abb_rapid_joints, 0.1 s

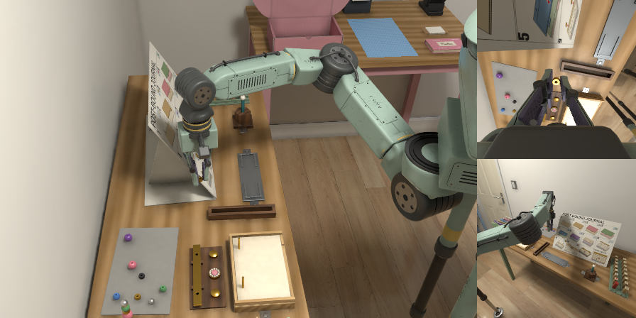R joints 50 110 -82 95 110 -95 108, 738 8 944, 1 0 -100, -87 -50 -1, 13. Torso joints 599. Base. Camera 397 853 1760, 21 -73 -65, -96 -27 0
MoveAbsJ [49.7,109.7,-82.3,95.1,110.0,-95.0,107.9], vmax, fine, tool0;
g_MoveTo 13.2;
Set_torso [598.6];
Set_base [0.0,0.0,0.0];

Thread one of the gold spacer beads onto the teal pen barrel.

MoveAbsJ [58.3,109.5,-78.7,98.3,111.0,-97.7,100.0], vmax, fine, tool0;
g_MoveTo 9.8;
Set_torso [599.8];
Set_base [-0.2,-0.1,0.0];
